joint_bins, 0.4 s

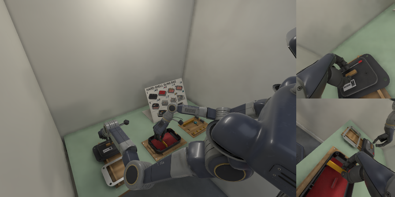R joints 3 47 -54 51 65 -68 -62, 516 41 866, 0 -9 -100, -1 100 -9, 0, tips 15 39 124, 24 53 125, 6 53 125, -10 42 56, -22 41 51. L joints 38 53 -57 47 40 -47 4, 670 343 894, 0 0 -100, -100 -5 0, 20, tips 15 -30 124, 24 -64 125, 6 -65 126, -10 -40 66, -21 -39 60. Torso joints 686. Base. Camera 4 522 1623, 69 -49 -53, -57 -82 3

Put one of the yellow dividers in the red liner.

126 128 130 124 132 129 121 0 127 128 128 128 128 127 128 128 128 128 129 127 128 128 128 128 128 128 128 128 128 128 52 128 128 128 128 128 128 128 128 128 128 128 128 128 128 128 128 128 128 128
